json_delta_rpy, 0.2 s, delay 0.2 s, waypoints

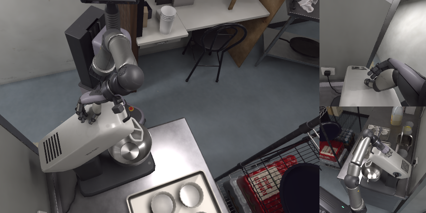R 254 -501 1405, 2 -48 -88, -98 -18 7, 10, tips 13 29 104, 18 51 105, 3 52 105, -10 54 103. Camera 508 -707 2035, -11 49 -87, 91 41 12

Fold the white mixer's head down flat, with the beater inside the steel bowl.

{"arm": {"position": {"x": 58.0, "y": 53.3, "z": -56.7}, "rotation": {"roll": 0.9, "pitch": -0.8, "yaw": 1.9}, "grip": 0.18, "thumb": {"thumb_x": -1.7, "thumb_y": -5.5, "thumb_z": 1.1}, "index": {"index_x": 0.0, "index_y": 0.3, "index_z": -0.7}, "middle": {"middle_x": 0.0, "middle_y": 0.2, "middle_z": 0.1}, "ring": {"ring_x": -0.1, "ring_y": -3.0, "ring_z": -1.0}}}
